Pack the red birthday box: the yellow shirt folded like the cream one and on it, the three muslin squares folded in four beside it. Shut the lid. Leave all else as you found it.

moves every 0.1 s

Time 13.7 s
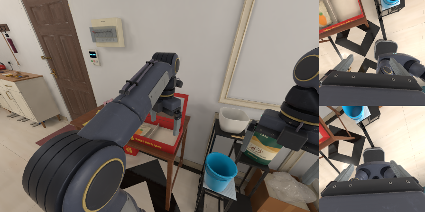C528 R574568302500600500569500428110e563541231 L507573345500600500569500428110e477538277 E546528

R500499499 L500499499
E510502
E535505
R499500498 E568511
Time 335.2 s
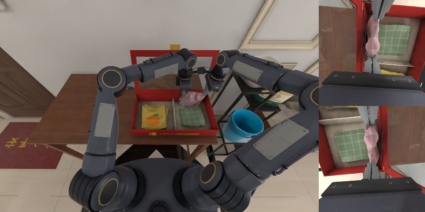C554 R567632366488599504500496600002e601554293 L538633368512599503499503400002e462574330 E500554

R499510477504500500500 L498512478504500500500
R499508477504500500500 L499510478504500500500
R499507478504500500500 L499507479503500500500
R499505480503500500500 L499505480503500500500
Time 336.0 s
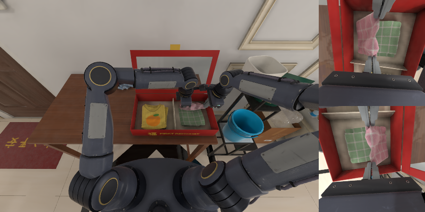C554 R567638350488598514501486599002e599545277 L538640352512598514499514401002e456568327 E500554

R499506486503500500500 L499505486503500500500
R499506487503500500500 L499505487503500499500
R499505488503500500500 L499505488503500499500
R499505488503500500500 L499505488503500500500
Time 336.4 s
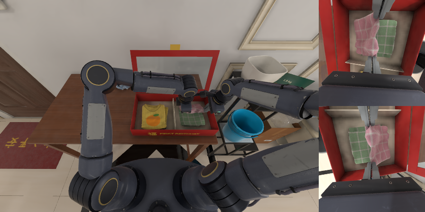C554 R567641345487597519501481598002e597543271 L538642347512598518500518402002e456565325 E500554

R499505489503500499500 L499505489503500500500
R499506490 L499505490503500500500
R499505491502500500500 L499505491503500500500
R500506492503500500500 L499505491503500500500
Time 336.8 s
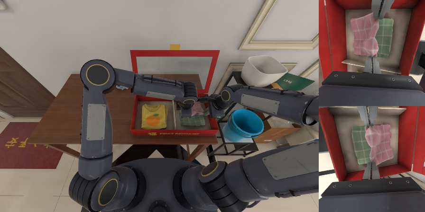C554 R567644341488597522501478597002e595541268 L538645343512597522500523403002e457563324 E500554

R499505492503500500500 L499504492502500500500
R499502495 L500502495
L499501497501500500500
R499500499 L499500499
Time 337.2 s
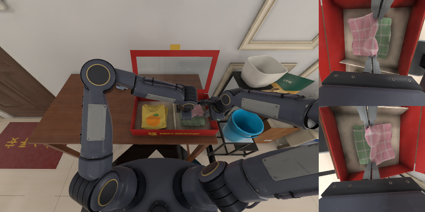C554 R567645340488596524501476597002e594540267 L538646341512596524500524403002e457562323 E500554

hold
hold
R499501497 L499501497
R499503495 L499503496
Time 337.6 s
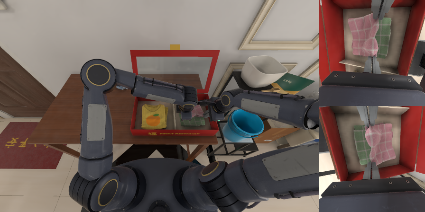C554 R567646339488596524501476597002e594540267 L538647341512596524500524403002e457562323 E500554

R499506493 L499506495
R499508492 L499508493
R499510491500499500500 L499509492
R499511490 L498509491
